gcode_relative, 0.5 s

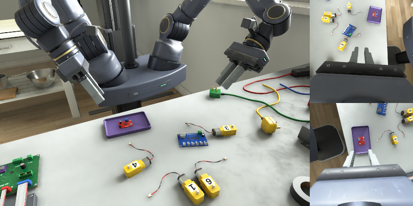R 368 -275 109, 26 37 -89, 95 -28 16, 42. L 507 55 104, -7 -72 -69, -99 10 0, 18. Camera 867 -389 381, -73 42 -53, 52 85 -4

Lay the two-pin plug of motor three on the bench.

M2
